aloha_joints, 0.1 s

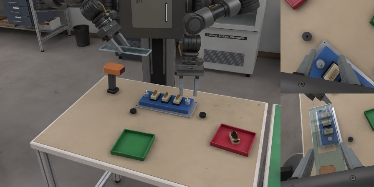R joints 105 37 -85 115 -57 13 -78, 506 -70 253, 14 63 -77, 97 -23 0, 56. L joints 108 30 -115 108 -65 -14 1, 597 218 97, 42 0 -91, 24 -97 11, 48. Torso joints 620. Camera 1684 246 744, -84 -18 -51, -18 98 -5
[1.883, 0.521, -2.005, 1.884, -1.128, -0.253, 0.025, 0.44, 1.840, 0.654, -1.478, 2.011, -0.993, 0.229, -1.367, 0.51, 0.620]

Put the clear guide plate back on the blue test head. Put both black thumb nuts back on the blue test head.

[1.876, 0.526, -1.999, 1.728, -1.162, -0.085, 0.008, 0.44, 1.799, 0.559, -1.492, 1.962, -0.974, 0.159, -1.361, 0.42, 0.620]
